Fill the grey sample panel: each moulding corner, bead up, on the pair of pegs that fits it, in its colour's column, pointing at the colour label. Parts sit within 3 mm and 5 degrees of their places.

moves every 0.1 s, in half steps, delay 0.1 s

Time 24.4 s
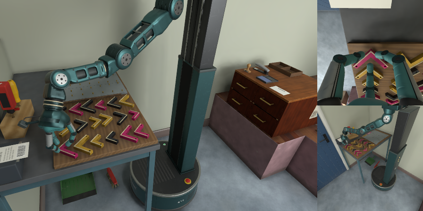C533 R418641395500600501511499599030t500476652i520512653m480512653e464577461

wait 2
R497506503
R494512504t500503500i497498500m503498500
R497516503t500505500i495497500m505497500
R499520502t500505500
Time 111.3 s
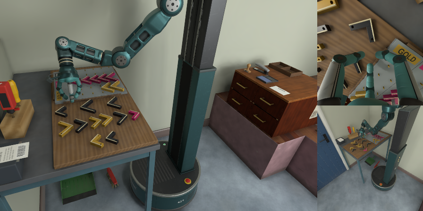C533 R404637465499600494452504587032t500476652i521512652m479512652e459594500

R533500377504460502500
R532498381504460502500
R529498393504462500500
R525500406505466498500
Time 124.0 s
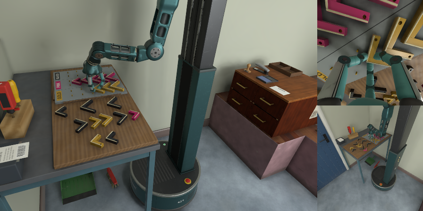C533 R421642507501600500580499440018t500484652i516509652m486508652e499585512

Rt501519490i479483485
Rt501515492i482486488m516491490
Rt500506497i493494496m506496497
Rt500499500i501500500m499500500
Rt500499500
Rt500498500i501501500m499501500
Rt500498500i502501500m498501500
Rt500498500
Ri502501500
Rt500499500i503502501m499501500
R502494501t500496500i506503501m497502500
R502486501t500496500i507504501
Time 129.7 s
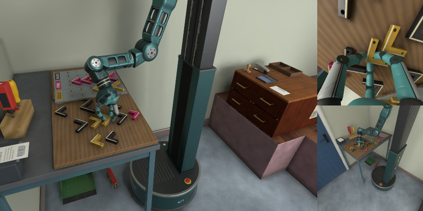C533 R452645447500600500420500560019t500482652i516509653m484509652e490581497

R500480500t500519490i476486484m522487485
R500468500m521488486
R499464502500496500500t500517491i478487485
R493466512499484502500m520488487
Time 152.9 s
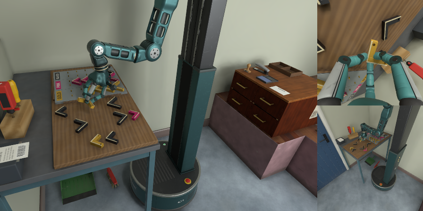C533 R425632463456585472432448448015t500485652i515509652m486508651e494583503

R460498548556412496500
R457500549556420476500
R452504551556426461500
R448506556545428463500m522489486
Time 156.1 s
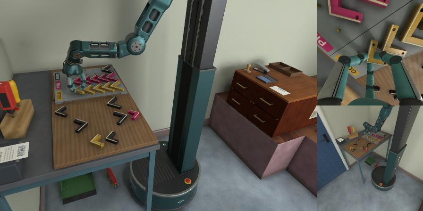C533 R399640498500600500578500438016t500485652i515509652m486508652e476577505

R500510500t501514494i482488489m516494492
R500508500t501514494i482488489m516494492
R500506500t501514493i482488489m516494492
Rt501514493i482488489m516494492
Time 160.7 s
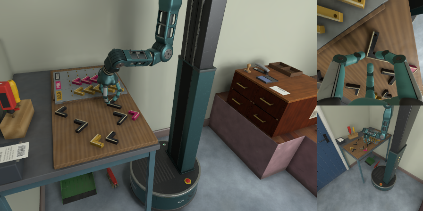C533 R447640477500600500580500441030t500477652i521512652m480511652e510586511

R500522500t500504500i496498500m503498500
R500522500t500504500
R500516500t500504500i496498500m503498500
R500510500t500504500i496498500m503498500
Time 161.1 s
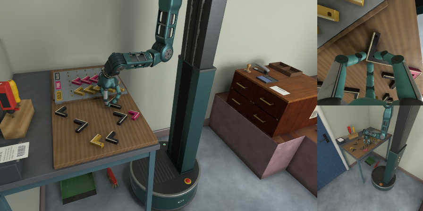C533 R447645477500600500580500441022t500481652i517510652m483510652e510586511

Rt500504500i496498500m503498500
Rt500499500i499500500m503498500
Rt500503498i495497497m504498498
Rt500511495i485492492m513493493
R500492500t500518491i477487486m521488487
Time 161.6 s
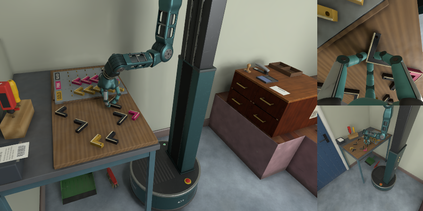C533 R447645477500600500580500441019t500482652i516509652m485509652e510586511

R500482500t500519490i476486484m522487485
R500470500i477487485m521488486
R500464504t500517491
R493466517
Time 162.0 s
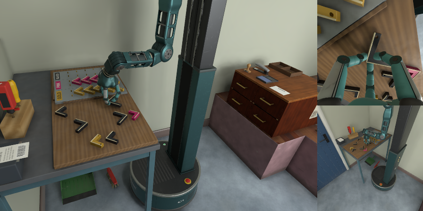C533 R447641477500600500580500441015t500484651i515508652m486508651e510586511

R485472535
R471484566
R460494594
R453500608
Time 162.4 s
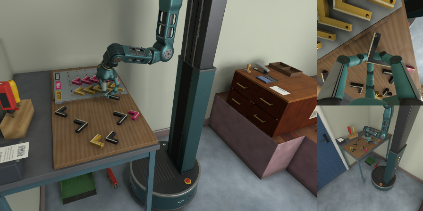C533 R442636488501600500580499441015t500484651i515508652m486508651e511587514

R451500614
R451500618
R452500616
R450500616
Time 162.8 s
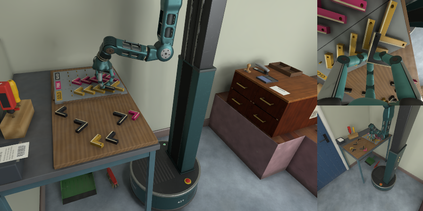C533 R432636512501600499580499440015t500484651i515508652m486508651e509586515

R447500617
R449500617
R449500617
R450500616502504501500
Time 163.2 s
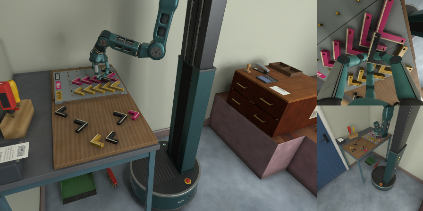C533 R421636537501600499580499441015t500484651i515508652m486508651e498585518

R452498612502508501500
R456498601502504501500
R463500586501498503500
R473502562501496503500
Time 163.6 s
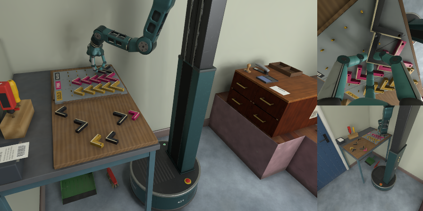C533 R412636560501600499579499438015t500484651i515508652m486508651e485581527

R483502539502496501500
R492506518
R497510507
R499512502
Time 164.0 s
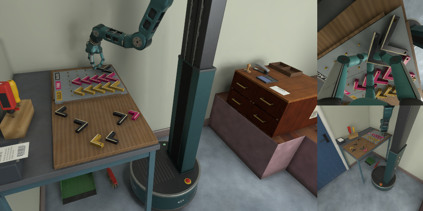C533 R408637568501600500580499440015t500484651i515508652m486508651e482579530

R498508499
hold
R500502500
hold
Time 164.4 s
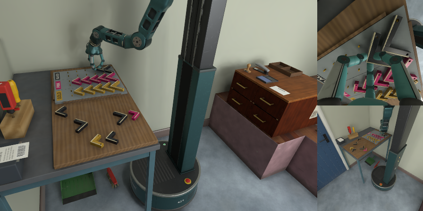C533 R408639568500600500580500440015t500484651i515508652m486508651e482579530

hold
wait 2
R500502500i477486485
R500508500
R500512500
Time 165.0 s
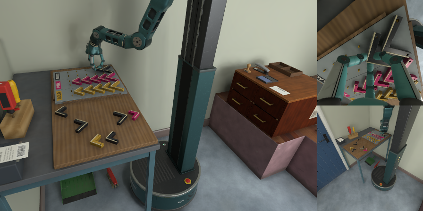C533 R408639568500600500580500440015t500484651i515508652m486508651e482579530

R500514500
R500512500i478486485
R500510500i478486485
R500508500i478485485
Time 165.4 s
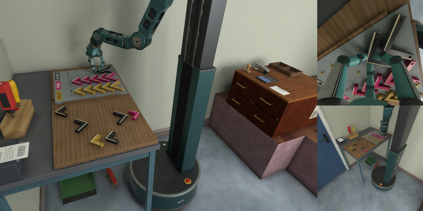C533 R408642568500600500580500440015t500484651i515508652m486508651e482579530

Ri478485485
R500502500i478486485
Ri478486485
Ri478485485
Ri478485485
Ri478486485
Ri478485485
Ri478485485
Rt500513494i483489490m516491491
Rt500504498i494496497m506497497
Rt500499500i501500500m499500500
Rt500499500
Rt500498500i501501500m499501500
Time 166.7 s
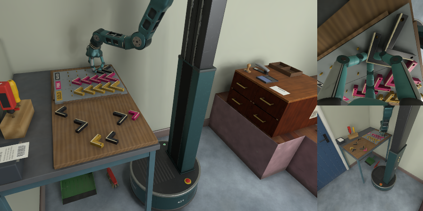C533 R408642568500600500580500440019t500482652i516509652m485509652e482579530

Rt500498500i502501500m499501500
hold
Ri502501500
Rt500499500i504502501m498501500
R502494501t500496500i507504501m496502500
R502484501i508505501
R500476500t500496500i508504501
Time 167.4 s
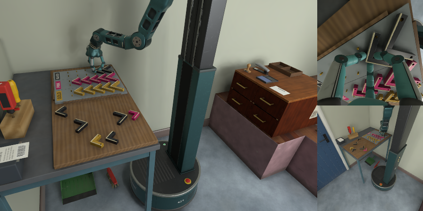C533 R408641568500600500580500440029t500478652i520512652m481511652e482579530

R502472494500502500500t500498501i503502501m498501501
R511480479500514500500i499500501
R522490459500530500500i498499500
R535496428500554500500
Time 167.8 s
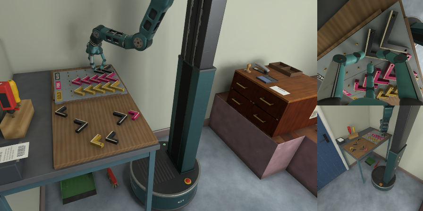C533 R411637564500600500573500432033t500476653i523513653m479512653e485581527

R549498401500574500500
R557498389500586500500
R560498386500590500500
R560498386498590499500
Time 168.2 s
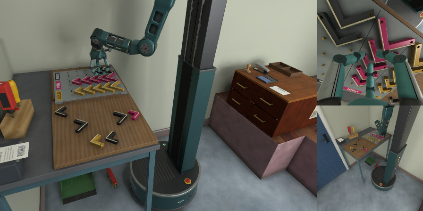C533 R422636541499600500522500402033t500476653i522513652m479512653e492584517

R561496385497588503500
R562496383491574520500
R565496384485560539500
R567496390472556549500
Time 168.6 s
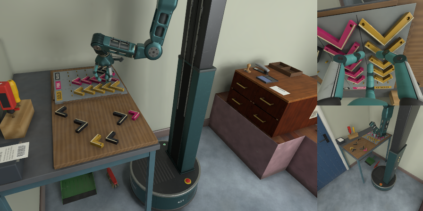C533 R435635517482598499468493406033t500476653i522513652m479512653e504586513

R565496395458562547500
R557496405444572533500
R548500414436580516500
R542502418436584496500
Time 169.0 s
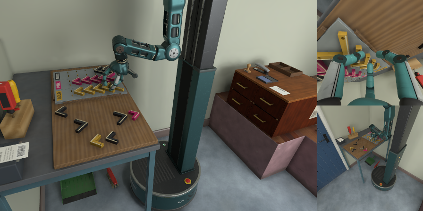C533 R446634496452586485433453443033t500476653i522513652m479512653e523586518

R542500418438588482500
R541500415447588466500
R543502412457584453500
R544504403473576442500
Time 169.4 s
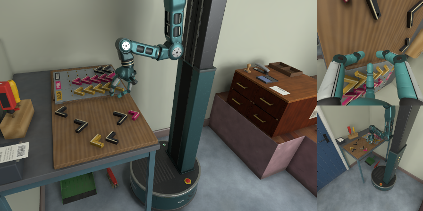C533 R456635479459590483409461514033t500476653i522513652m479512653e522586519

R544506399488564436500
R543506401508548440500
R540508408520534448500
R532508427514528467500
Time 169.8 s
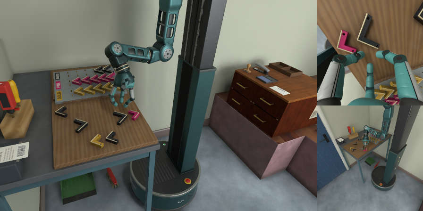C533 R466636459494600497413496549033t500476653i522513652m479512653e506586509

R524506449506524487500
R516508474500516496500
R506512492
R499512497
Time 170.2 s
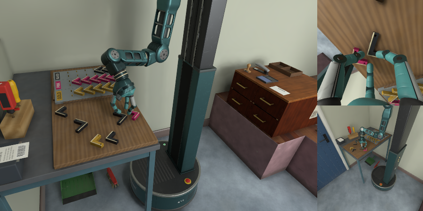C533 R470639453500600501419500559033t500476653i522513652m479512653e504586506

R499510497
R499506497
hold
hold
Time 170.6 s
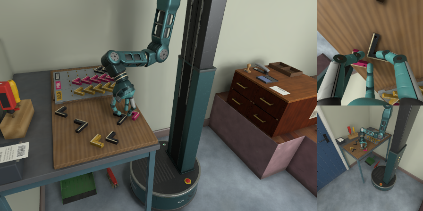C533 R469640452501600500419500559033t500476653i522513652m479512653e504586506

hold
hold
hold
R496508498500502500500
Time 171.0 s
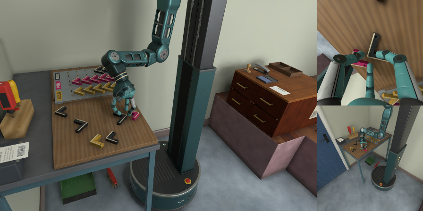C533 R469640453501600500419500559033t500476653i522513652m479512653e504586506

R496516498t500504500i498499500m503498500
R496520500t500506500i496498500m505497500
R497520501i496498500
R500516500t500506500i496497500m505497500
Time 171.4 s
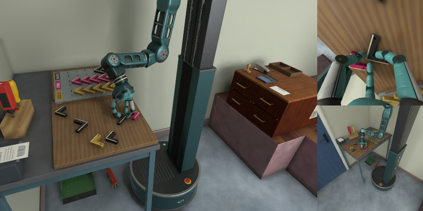C533 R469644452501600500420500560024t500481653i519511653m483510653e504586506

R500512500t500506500i496497500m505497500
R500506500t500506500i496497500m505497500
Rt500502499i498499499m502499499
Rt500508495i490494494m511494493
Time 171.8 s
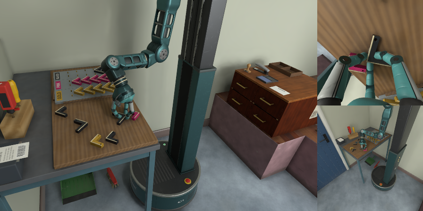C533 R469645452500600500420500560019t500484654i517510653m485509654e504586506

R500500500t500515491i481489488m519489487
R500490500t500520488i476486484m524486483
R500480500t500519490m523487485
R500470500t500518490
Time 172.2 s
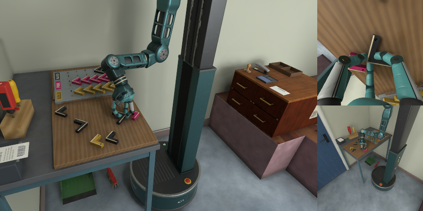C533 R469643452500600500420500560015t500486652i516509652m487507651e504586506

R498464504499498502500
R487466520496488505500m522488486
R475472544493476510500
R458478571482468531500
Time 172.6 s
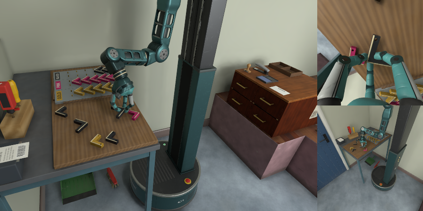C533 R466636457496600497415499552015t500486652i516509652m487507651e505586508

R446484594475462552500
R446486601487448564500
R448486595507436569500
R450486585528424562500
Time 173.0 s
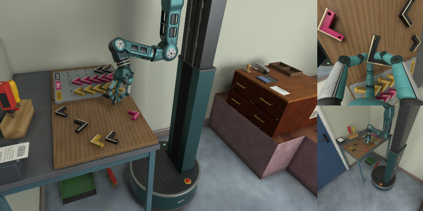C533 R453632476460589479409464520015t500486652i516509652m487507651e520586518

R450490576545418552500
R449492572558414538500
R449494572564412523500
R448494575567414505500
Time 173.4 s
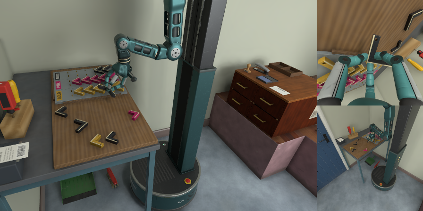C533 R443630492449583480433446449015t500486652i516509652m487507651e521586518

R444498580568420490500
R436500588559430469500
R428504595549440452500
R421510601533446444500
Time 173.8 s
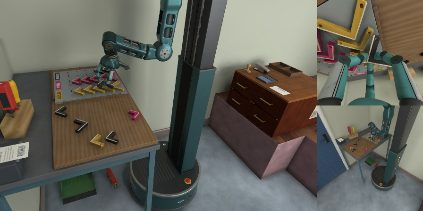C533 R431631512475597495467486407015t500486652i516509652m487507651e502586513

R420516609520446450500
R424516615511432470500
R427516614505418489500
R430512611502410501500
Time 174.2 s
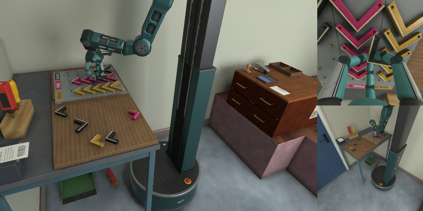C533 R415635535502600498514498401015t500486652i516509652m487507651e483581516

R429508609503410503500
R433504600502418505500
R439502587502428505500
R454500567502444505500i477486485m522489486
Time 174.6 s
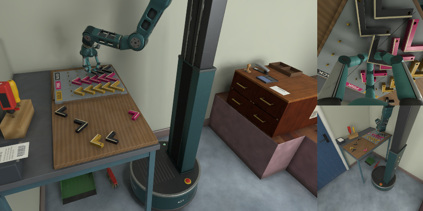C533 R402636556502600499568498427015t500486652i516509652m487507651e477577526

R467502547500462504500i477486485m522489486
R483506525501480503500i477486485m522489486
R494510508501492503500i477486485m522489486
R498510499i477486485m522489486
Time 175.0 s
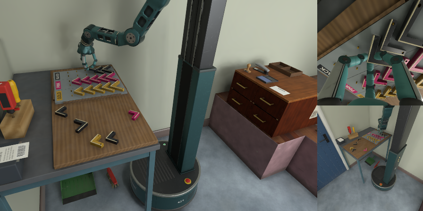C533 R398637563501600500580499440015t500486652i516509652m487507651e473575530

R498510499i477486485m522489486
R498506499i477486485m522489486
Ri477486485m522489487
Ri477486485m522489487
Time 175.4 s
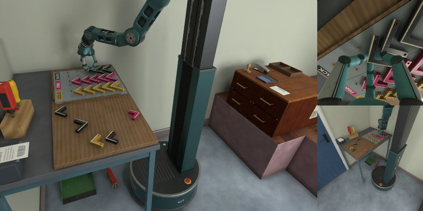C533 R397639563500600500580500440015t500486652i516509652m487507651e473575530

Ri477486485m522489487
Ri477486485m522489486
Ri477486485m522489486
Ri477486485m522489486
Ri477486485m522489486
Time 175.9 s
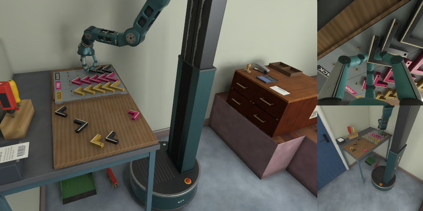C533 R397639563500600500580500440015t500486652i516509652m487507652e473575530

Rt501517491i477486485m522489486
R497500501500502500500t501517491i477486485m522489486
R496502500500504500500t501517491i477486485m522489486
R496502500500504500500t501517491i477485485m522490486
R498502499t501517491i477485485m522490486
